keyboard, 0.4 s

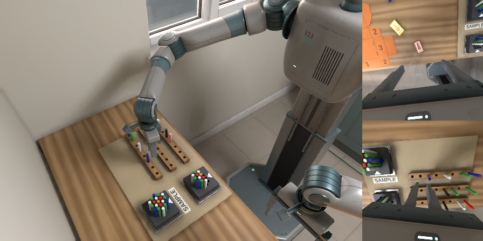R -127 912 675, 1 100 1, -39 0 92, 26. L 303 777 290, 0 100 0, -58 0 81, 128. Base. Camera 1049, 0 73 68, 100 1 0

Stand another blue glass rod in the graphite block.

R> a15 f26 w6
